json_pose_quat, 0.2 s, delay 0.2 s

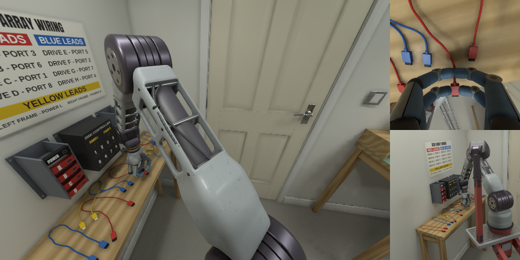R 840 13 855, -6 -4 -100, 48 -88 0, 0, tips 18 -7 131, 18 5 130, -18 14 130, -18 -14 130. Base. Camera 277 132 1414, 65 -56 -51, -65 -76 0
{"arm": {"position": [0.840, 0.013, 0.855], "rotation": [0.010, 0.969, 0.246, -0.034], "gripper": 0.000, "thumb": [0.018, -0.007, 0.131], "index": [0.018, 0.005, 0.130], "middle": [-0.018, 0.014, 0.130], "ring": [-0.018, -0.014, 0.130]}, "base": [0.000, 0.000, 0.000]}

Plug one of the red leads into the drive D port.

{"arm": {"position": [0.835, -0.002, 0.925], "rotation": [0.011, 0.953, 0.301, -0.040], "thumb": [0.019, 0.018, 0.106], "index": [0.018, -0.030, 0.091], "middle": [-0.018, -0.023, 0.096], "ring": [-0.018, 0.023, 0.095]}}
